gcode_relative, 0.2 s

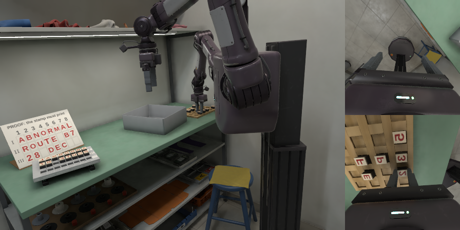R 182 -718 33, 0 -1 -100, -78 63 0, 26. L 375 7 344, 0 0 -100, 0 -100 0, 110. Base. Camera 222 863 469, 9 -96 -27, -99 -7 -8

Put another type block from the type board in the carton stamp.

T1 G91 G1 X-0.1 Y-0.1 Z10.9 A0.0 B0.0 C0.0 S18.5
